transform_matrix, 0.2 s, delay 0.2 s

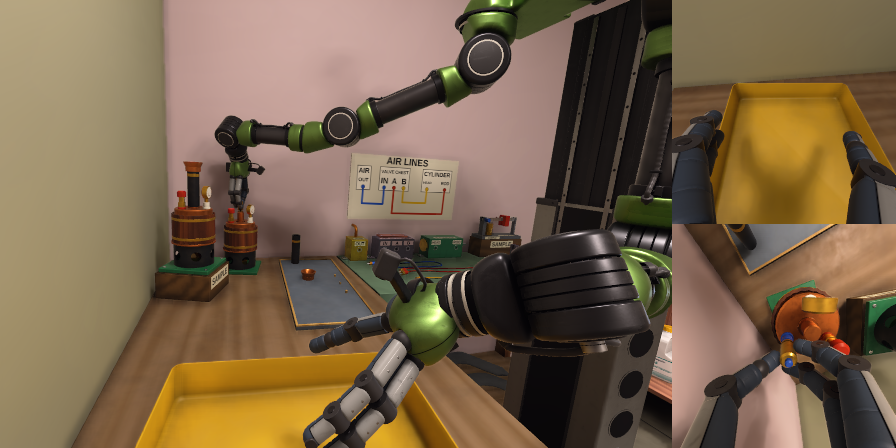R 672 -586 215, 0 0 -100, 37 93 0, 5, tips 0 -11 145, 12 19 147, -12 4 145. L 566 266 149, 81 -12 -58, -16 -99 -3, 126, tips 0 75 145, 12 -74 147, -12 -74 147. Base. Camera 640 551 361, -25 -95 -18, -97 25 6
right matrix: -0.929 0.369 -0.003 0.672 0.369 0.929 -0.003 -0.586 0.002 -0.004 -1.000 0.215; gripper: 0.005; thumb: 0.000 -0.011 0.145; index: 0.012 0.019 0.147; middle: -0.012 0.004 0.145
left matrix: 0.565 -0.162 0.809 0.566 -0.116 -0.986 -0.116 0.266 0.817 -0.029 -0.576 0.149; gripper: 0.126; thumb: 0.000 0.075 0.145; index: 0.012 -0.074 0.147; middle: -0.012 -0.074 0.147
base: 0.000 0.000 0.000

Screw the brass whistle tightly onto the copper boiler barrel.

right matrix: -0.897 -0.441 -0.004 0.671 -0.441 0.897 0.004 -0.584 0.002 0.005 -1.000 0.221; gripper: 0.012; thumb: 0.000 -0.015 0.145; index: 0.012 0.017 0.146; middle: -0.012 0.009 0.147
left matrix: 0.564 -0.162 0.810 0.565 -0.115 -0.986 -0.117 0.267 0.818 -0.027 -0.575 0.150
